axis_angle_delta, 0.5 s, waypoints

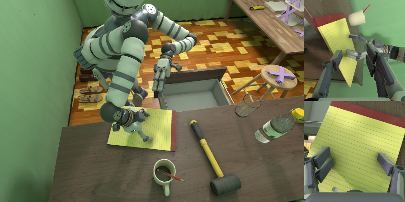R 427 -278 23, 30 43 -85, 78 -63 -5, 99. L 378 -128 91, 40 -88 -25, -12 -32 94, 53. Camera 605 -507 650, -32 46 -83, 80 60 2

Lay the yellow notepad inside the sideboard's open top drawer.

right position: 0.0 0.1 -0.4; rotation: 0.43 0.90 -0.05 0.3; gripper: 9.9
left position: -3.6 -2.7 -7.9; rotation: 0.08 0.82 0.56 18.1; gripper: 4.8
